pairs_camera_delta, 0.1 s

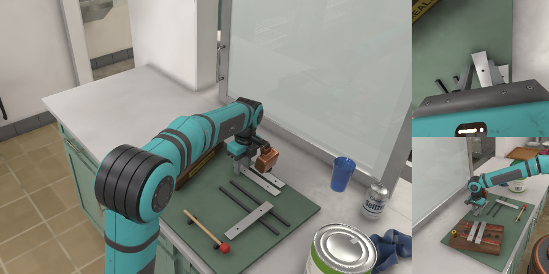R 122 105 1275, -1 80 60, 76 -39 53, 36. Camera 865, 1 -81 -59

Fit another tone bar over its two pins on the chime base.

position x=+19 y=+14 z=-19
